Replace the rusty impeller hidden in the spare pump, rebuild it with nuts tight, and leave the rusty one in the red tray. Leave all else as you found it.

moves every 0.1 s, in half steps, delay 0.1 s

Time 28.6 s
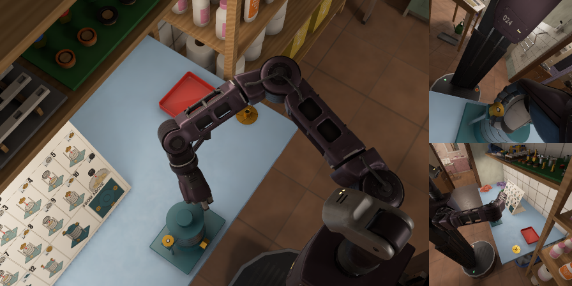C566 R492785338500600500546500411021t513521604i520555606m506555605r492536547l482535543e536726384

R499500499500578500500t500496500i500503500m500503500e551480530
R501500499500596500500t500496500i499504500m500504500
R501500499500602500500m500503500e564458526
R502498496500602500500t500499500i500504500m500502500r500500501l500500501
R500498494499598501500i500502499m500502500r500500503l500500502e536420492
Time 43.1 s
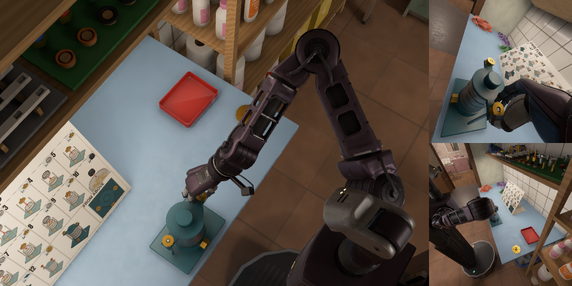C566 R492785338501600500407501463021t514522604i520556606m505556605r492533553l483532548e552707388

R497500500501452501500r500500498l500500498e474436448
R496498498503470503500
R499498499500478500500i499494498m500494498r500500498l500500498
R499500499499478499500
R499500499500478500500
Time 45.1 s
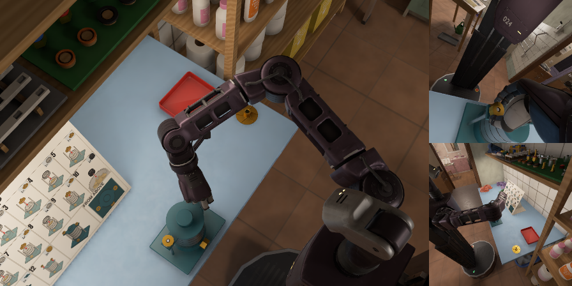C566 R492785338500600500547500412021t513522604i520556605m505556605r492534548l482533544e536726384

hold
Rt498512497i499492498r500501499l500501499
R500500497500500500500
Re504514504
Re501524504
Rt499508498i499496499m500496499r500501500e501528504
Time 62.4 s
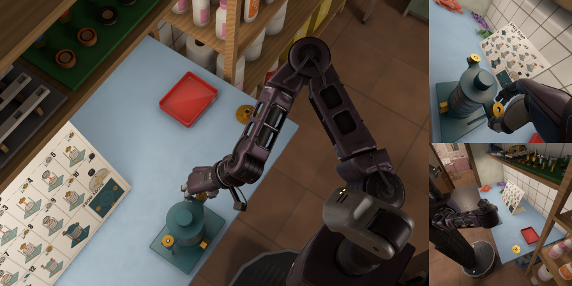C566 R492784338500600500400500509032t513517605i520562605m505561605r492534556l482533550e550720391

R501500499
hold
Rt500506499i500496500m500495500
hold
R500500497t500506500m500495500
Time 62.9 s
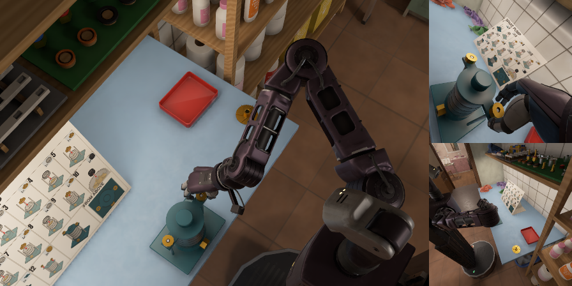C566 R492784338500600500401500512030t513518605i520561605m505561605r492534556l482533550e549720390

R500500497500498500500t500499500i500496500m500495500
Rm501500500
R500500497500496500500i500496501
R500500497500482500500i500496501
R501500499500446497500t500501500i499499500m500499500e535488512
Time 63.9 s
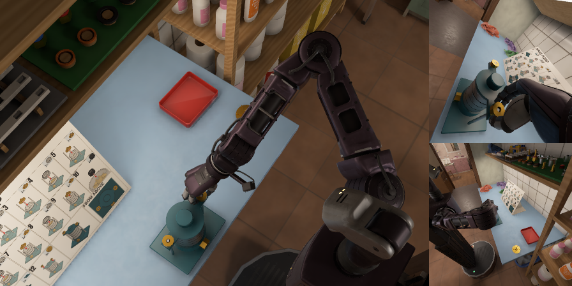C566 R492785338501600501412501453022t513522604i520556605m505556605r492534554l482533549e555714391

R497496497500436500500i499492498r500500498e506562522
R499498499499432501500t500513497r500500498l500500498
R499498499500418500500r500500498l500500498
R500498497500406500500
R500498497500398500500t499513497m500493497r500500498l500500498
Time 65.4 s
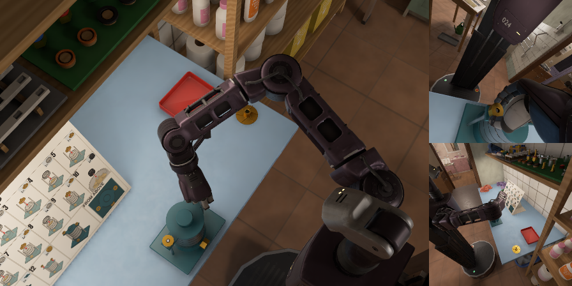C566 R492784338500600500547500412022t513521604i520555605m505555605r491535547l482535543e536724384

Re500514503
Re504528507
R500496497t499509498i499495499m500496498r500501500
R500500497500502500500t500502500i500499500m500499500r500501500
R499502499501516501500t500498500i500502500m500501500r500499500
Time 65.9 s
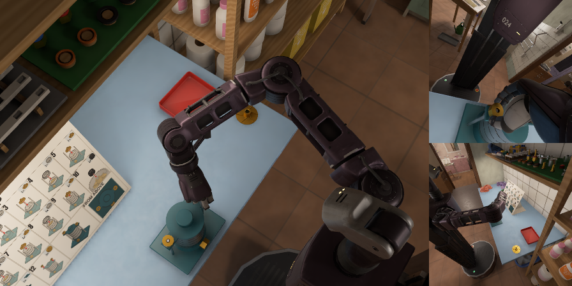C566 R492784338500600500547500412022t513521604i520555606m506556605r491536547l482535542e536728384

R499502499501552501500t500497500i500504500m500504500r500499500
R501502499501584499500t500496500i500505500m500505500
R501502499500598500500
R501500499500602500500t500499500m500503500r500500502l500499501e566468529
R502500496500602500500r500499505l500498504
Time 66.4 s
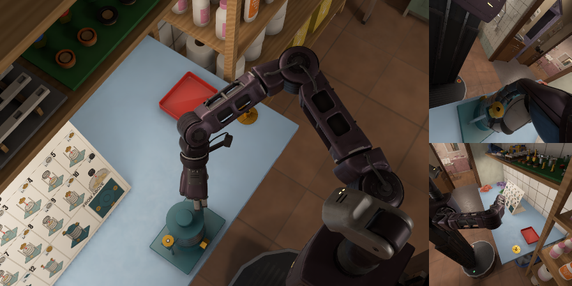C566 R492784338500600501490501401032t513516605i520561606m506561606r491535547l482535542e546727390

R502498496499596501500t499501500r500499504l500499503
R502498496500580503500l501499505e523424490
R500498497501564501500r500500502l501500503
R502500496500556500500l500500502e497434476
R503500495499558499500r500500502l500500501e507492499
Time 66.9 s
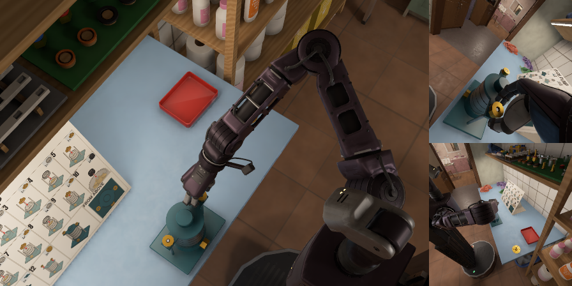C566 R492784338500600501427501432032t513517605i520561606m506562606r491534552l482533548e554710390

R502500496499566499500r500500502l500500501e513552523
R499498501501576501500
R496498501501586501500r500500502
R494498497500592503500
R497498494500570503500
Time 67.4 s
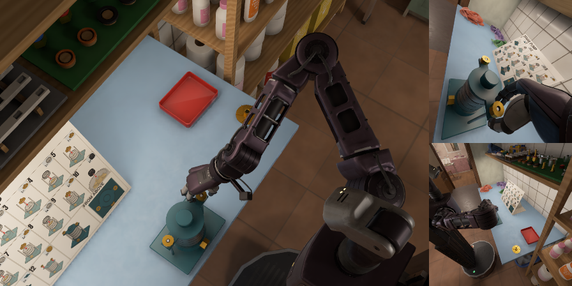C566 R492784338501600500401501490032t513517605i520561606m506562606r491534555l482534549e554717392

R499498496501532501500
hold
hold
hold
R500500497t500506500i500493500m500494500l501499501
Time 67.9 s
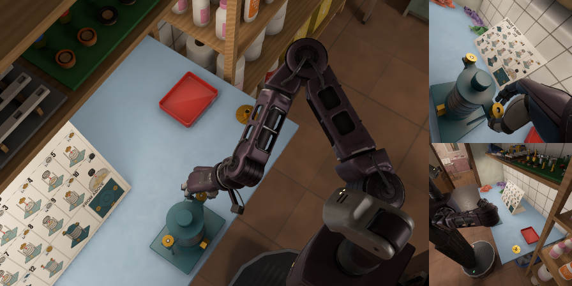C566 R492784338500600500401500512032t513517605i520561606m506562606r491534556l482534549e549719390

hold
Ri500493500m500494500
R499500499500498500500t500500499i499495500m500494500
R499502499500496500500t500505499i499496499m500497499
R501502499500488500500t501511497i499495498m499496498r500500498l500500498
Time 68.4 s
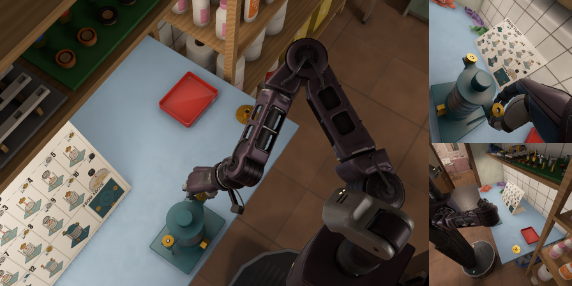C566 R492784338500600500401500511023t513519605i520555606m506556606r491534556l482533550e549719390

R503500497500454500500t501517496i499493497m499495497
R503500497500418497500r500500497
R501500499500412500500t500514497i499492498l501500498e534468505
R500500497499426501500m500493498r500500498e513452491
R499500499500434500500r500500498l501500498e498458486
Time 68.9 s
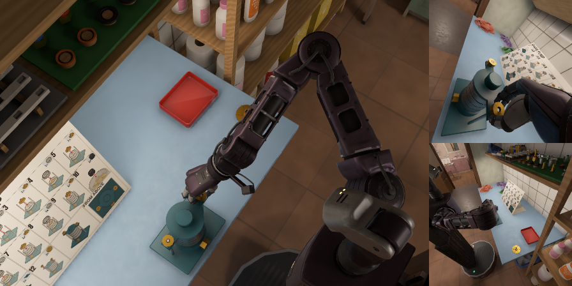C566 R492784338501600500408501460021t513523604i520556606m505557605r492534553l483533547e555716392

R497500500500434500500e500500500
R497500500500434500500r500500498l500500498e503558519
R499500499500432500500
R499500499499424499500t499514496m500494498r500500498l500500498
R499500499499408499500
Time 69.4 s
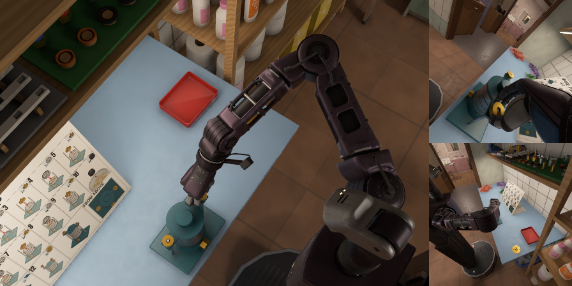C566 R492784338500600501445501416021t513522605i521555606m505556605r492533550l482533545e555720393

R499500499499394499500
R499500499500388500500r500501498l500501499e429534469
R497498497500402500500e433502464
R499494496500444500500e457484474
R500492497
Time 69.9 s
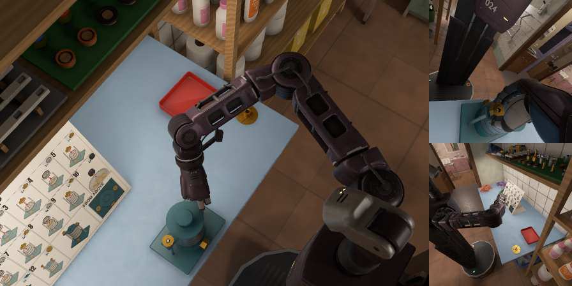C566 R492784338500600500527500404021t513522605i521555606m505556606r492534548l482534543e542730388

hold
hold
hold
R499488496
R500476497e501482499
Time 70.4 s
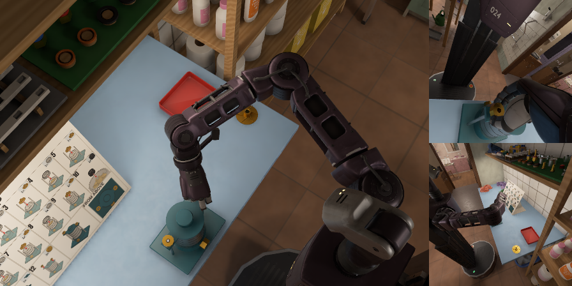C566 R492783338500600500530500405021t512522605i521555606m505556606r492534548l482534543e540728387

R500468500500506500500e511476503
R503468503500516500500
R504476507500526500500
R505484509500534500500t502513496m500493497r500501499l500501500
R507494510500538500500
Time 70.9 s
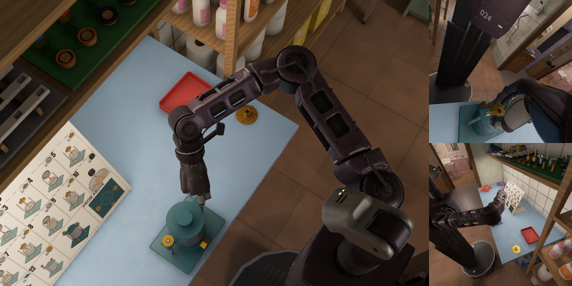C566 R492777339500600500517500401021t511522604i521554606m505556606r492534548l482534543e543724388

R507498510500540500500
R507498510500540500500e537488515
R507498510500540500500t502514497r499501500e539484513
R508500512500540500500e538486512
R506500513500540500500e536488510
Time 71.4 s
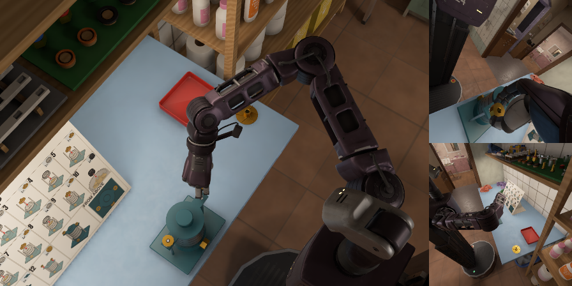C566 R494776343500600500482500402021t512522604i521554606m505556605r492535547l482535543e553721392

R505500512500538500500e535486509
R507500510500538500500
R507500510501538501500
R506500513501538501500
R508500515500540500500
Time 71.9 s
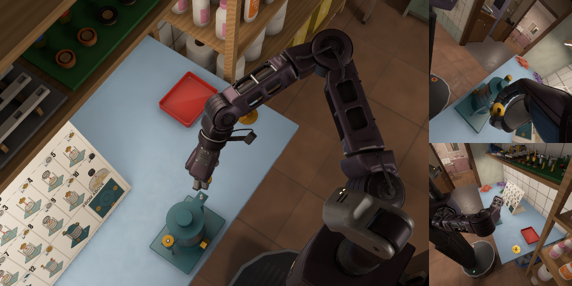C566 R495777346500600500449500414021t512522605i521554606m505556605r491536547l482535543e562718395

R508502515500540500500
R506504513500538500500e526470496
R508504512500538500500e524478497
R505506509500540500500e520496501
R504508507500540500500e518508505
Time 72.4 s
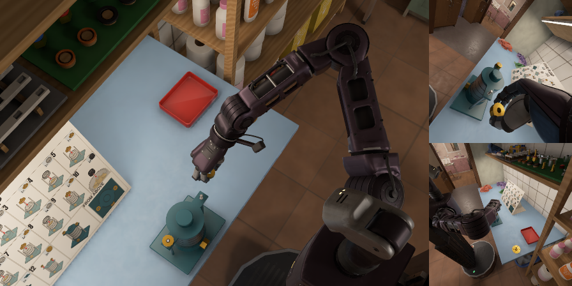C566 R497778350500600500422500437021t512522605i521554606m505556605r491536547l482535543e569712394

R504512507500540500500e510508502
R503518506501540499500
R504538507501540499500t503514496m500494498
R507560510500540500500
R506580513501540501500
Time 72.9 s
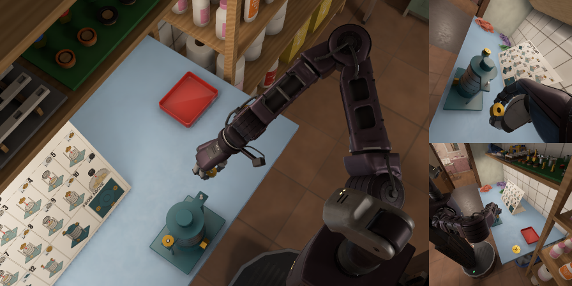C566 R498784353501600500405501467021t513522605i521554606m505556605r491536547l482535543e571714395

R506590513501540501500
R506590513501540501500
R505588512501540501500
R505588512501538501500
R505588512500536500500e490574495
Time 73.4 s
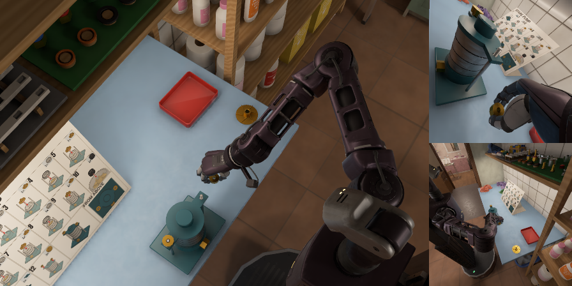C566 R500807357500600500400500502021t513522604i521554606m506556605r491536547l482535543e570734398

R505574509500526500500e490558492
R503558503500516500500e490542492
R501540499501508501500
R501528499
R501514499
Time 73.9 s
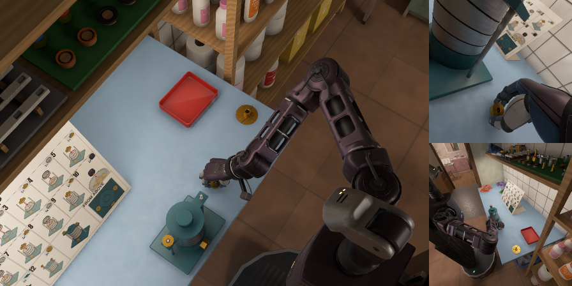C566 R501823358500600500402500519021t513522604i521554606m506556605r491536547l482535543e567748397

Rt500514496i498492497
hold
hold
R499500499t501507498i499496499m500497499
Rt501500500i501500500m500499500
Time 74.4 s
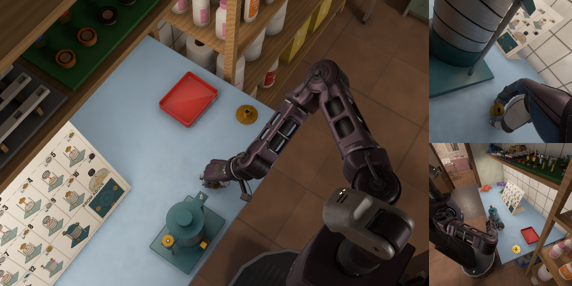C566 R501824358500600500402500519021t512522604i520554605m506556605r491536547l482535543e568750397

R499498499t501498500i501502500m500502500
R500494497t501496500i500505500m500505500
R500476497t500494500i500510500m500508500r500500501l500500501
R499452496t500496500i499507500m500506500r500499504l500499503
R494426487500504500500m500503500r500499503l500499502
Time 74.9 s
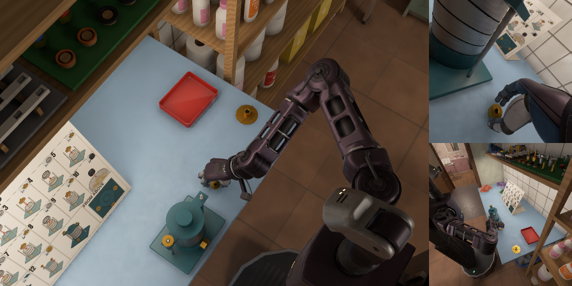C566 R501821358500600500402500519033t513516604i520562605m506562605r491536548l482535544e568749397

R490408480500508500500r500499505l501499504e484442503
R486398472500510497500r500499504l500500503e472438499
R481392466501512499500r500499504
R479396462500514500500r500500502l500500501e457432488
R475400458500516500500t500501500r500500502l501500501e443406476
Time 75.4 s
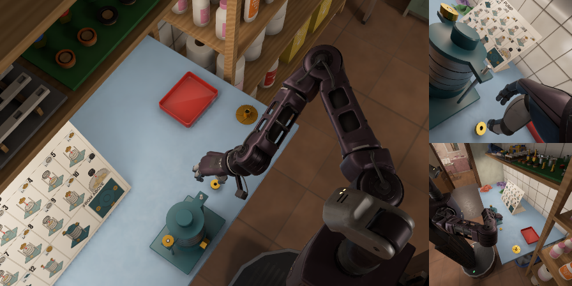C566 R497796352500600500404500527036t513515604i520564605m506564605r491534554l481534548e563736397

R469408447499520499500e426386456
R462420434501524499500e410376433
R455446423501530499500l500499501e394388407
R448472412500534500500e391408385
R445486406500538500500e395420363
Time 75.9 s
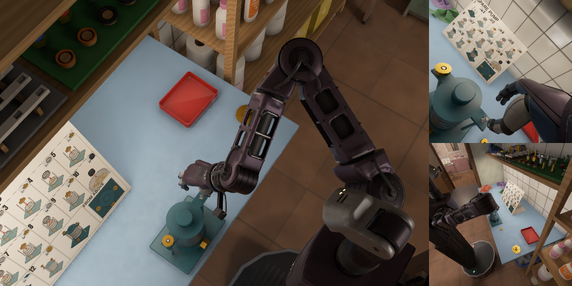C566 R488777337500600500412500547036t513516604i520564605m506564605r491534556l482533550e542708383

R446494404500538500500e408446359
R447500405501536501500e417496384
R451508412500532500500e428530408
R463512431500528500500e446528422
R474512453499520501500e468512437
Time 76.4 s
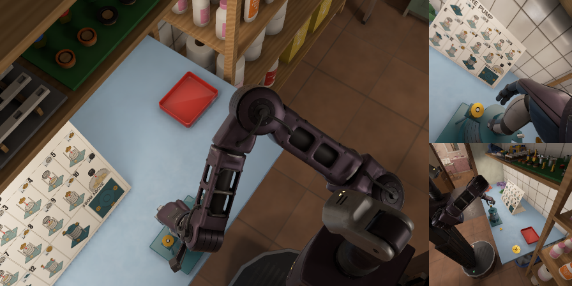C566 R474777314501600500431500573036t513516604i520564605m506564605r491534556l482533550e519700353

R487508474500510503500
hold
R501500501500500500500
R501500501
hold
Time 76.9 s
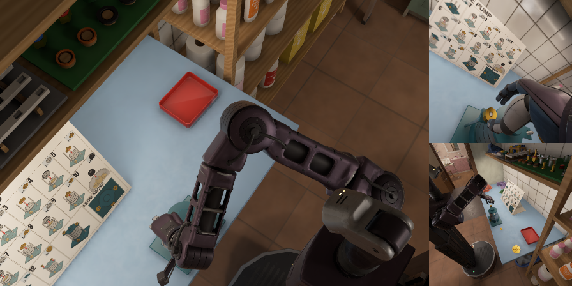C566 R472778310500600500436500577036t513516604i520564605m506564605r491534556l482533550e515702344

R501504499
R503514500
R504522502
R503522503
R501520501
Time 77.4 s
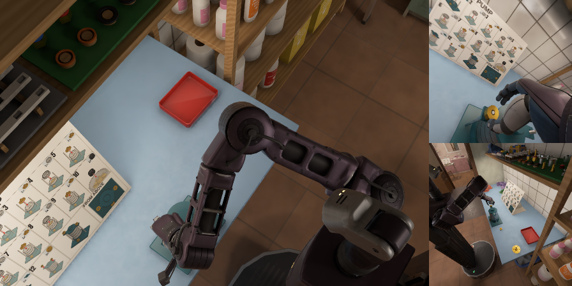C566 R472782310500600500436500577036t513516604i520564605m506564605r491534556l482533550e514703344

R501520499
R501516499e493518501
hold
R500502500
hold
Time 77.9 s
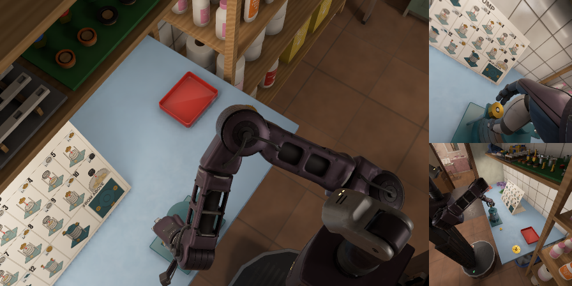C566 R472785311500600500436500577036t513516604i520564605m506564605r491534556l482533550e512707345

hold
Rt500505500i500495500m500495500
hold
Ri500495500m500495500
Rt500499500i500495500m500495500
Ri500495500m500495500
Ri500495500m500495500
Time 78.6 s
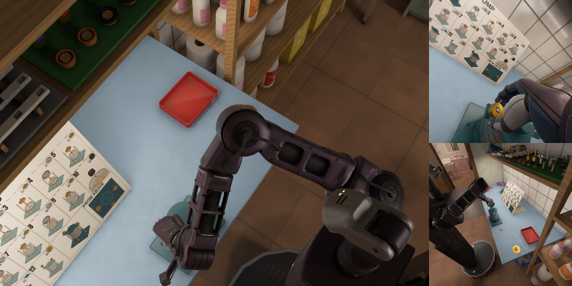C566 R472785311500600500436500577027t513519605i520558605m506558605r491534556l482533550e512707345

Rm500494500
Ri500500499m500494500
Rt500504499i500497499m500498499
Rt500512498i499494498m499496497r500500498l501500499
Rt501517496i499491498m499493496l501500498
Rt501513497i499493498m499494497r500500497
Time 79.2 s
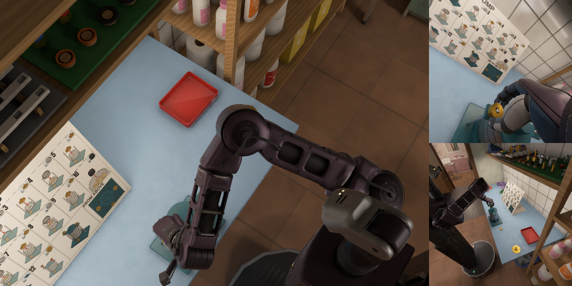C566 R472785311500600500436500577022t513519604i520554605m505553605r491534555l482533549e512707345

R501500499500492500500i499493498l501500498
R503500497500454500500t501512497i499492498m500493497r500500498l501500498e510522550
R503500497500412500500t501513497r500500498e525550599
R501500499499388499500t500513497r500500498l500500498
R501500499500382500500t500515496i498490497m500492497r500500498l500500498
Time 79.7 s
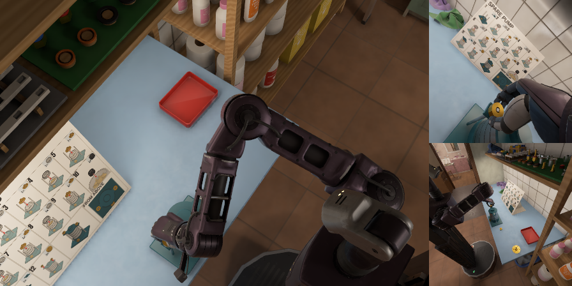C566 R472785311501600500411500545021t514520604i521554605m505553605r492533552l483533546e515711355

R503500497500382500500t500517496i498489497m500492497r500500498
R504500499499386499500r500500498l500501498e548490556
R504500499497404500500r500501498
R504500499497426500500
R506500500499438499500
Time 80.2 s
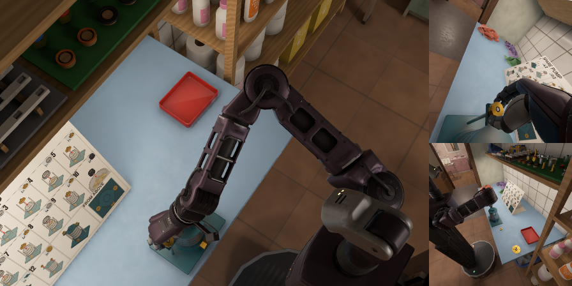C566 R472785310500600500411501455020t514521604i521555606m505553605r492534549l482534544e526712371

R503500500500440500500t499514496i497487496m499490496r500501499l500501499
R503500500501440501500
R501500501500438500500
R503500503499436499500
R503500503499428499500r500501499
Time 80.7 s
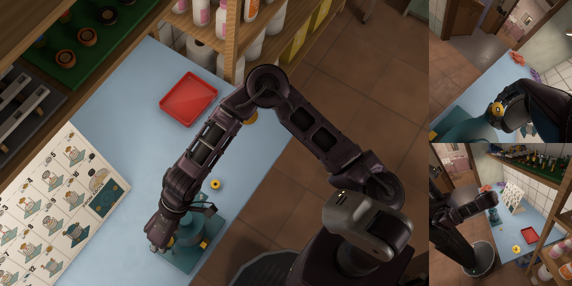C566 R472785310500600501447501416020t513521604i520555606m504553605r492535548l482535543e527716373

R503500503500408500500
R503500503500392500500e455566459
R503500503500384497500
R503500503500398497500
R503500503499440499500
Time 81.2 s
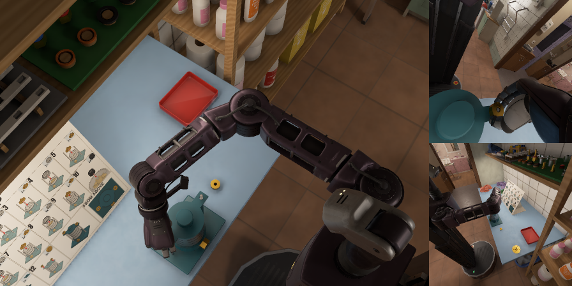C566 R472785310500600500530500405020t513522604i520555606m504554606r492536547l482535543e519735368

hold
hold
hold
R500500503503502500500t500509498i499492498m500494498e500488500
R501500501503512500500t500502500i500499500m500499500e504478507
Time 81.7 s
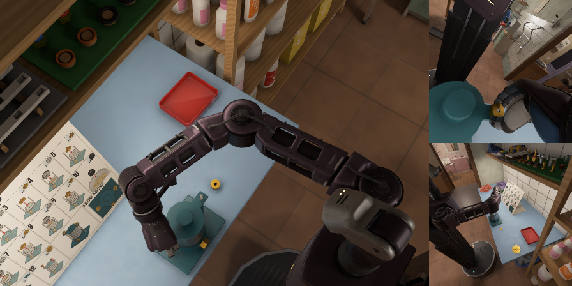C566 R472785310500600499545499411020t512521604i519554606m504554606r492536547l482535543e515737363

R501500501501550499500t500498500i500502500m500502500
R500500503500590500500t501497500i500504500m500504500e544474560
R500500503500614500500t501494499i499508499m500507499r500499501l500500501
R500498500501614501500t501496500m501506499r500498503l501498502e544430543
R502496496499596501500t500499500i500504499m501505499r500499505l500499504
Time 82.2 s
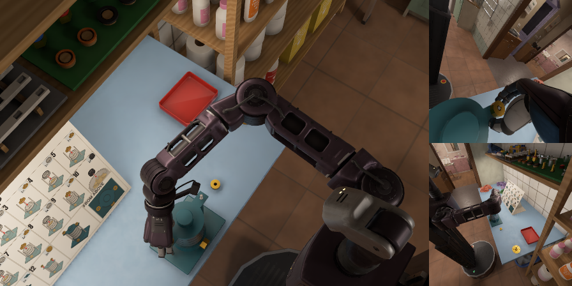C566 R472786311500600501484501401031t512517604i519561606m504560606r492535548l482535543e522730372

R500496494497574503500i501500500m501501500r500499504l500499503e516410494
R500498494499560501500
R500500497500556500500i500498500r500500502l500500503
R501500499500550500500m500499500r500500502e495402432
R506498497499544499500i500499500e499454466
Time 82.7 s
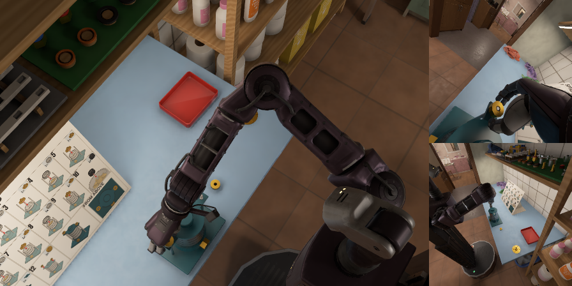C566 R472785311500600501430501428033t512517604i520562605m505562605r492534553l482533548e526706368

R504498496499540499500r500500502l500500501
R499498499499540501500l501499501
R497500500499540501500
R499500499500544500500
R500500497501566499500
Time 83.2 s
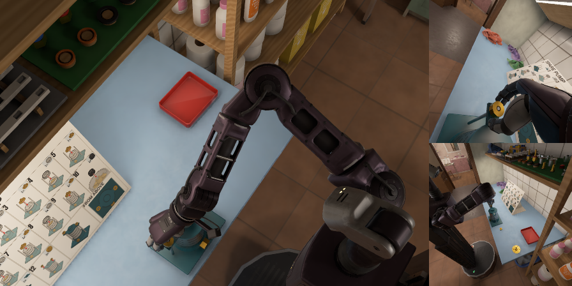C566 R472785310500600500409500458032t512517604i520561605m505562605r492534555l482533550e526706368

R500500497501594501500e468520470
R499498496501612501500
R499498496501618501500
R500500497500618500500e451506415
R500500497503612500500e462472395
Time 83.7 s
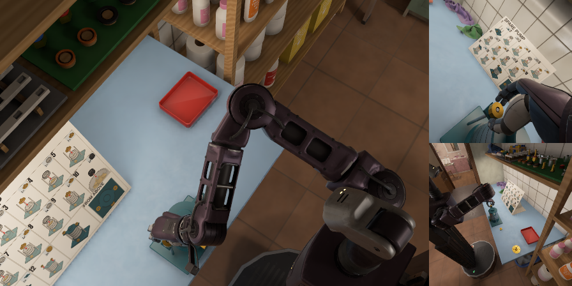C566 R472785310500600499409500542032t512517604i520561605m505562605r492534555l483532550e517711360

R503500497503576500500e478464412
R503498497503534500500
hold
R501500501
hold
